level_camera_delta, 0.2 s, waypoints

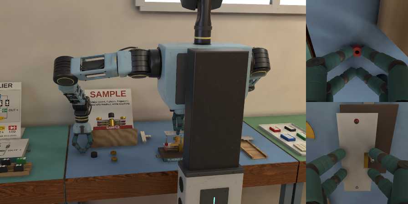R 138 549 1532, 0 100 0, 20 0 -98, 34, tips 18 -24 131, 19 26 131, -19 25 131, -19 -25 131. L -316 649 1512, 2 100 -8, 98 0 20, 10, tips 19 13 131, 19 -13 131, -19 -7 128, -19 5 128. Base. Camera 666, 0 26 96, 100 -2 0

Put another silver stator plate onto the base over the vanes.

R498504501500500500485t500517495i500475491m500476491r500524491 L500501500500500500490t500493497i500513495m500505498r500495498 B500500500
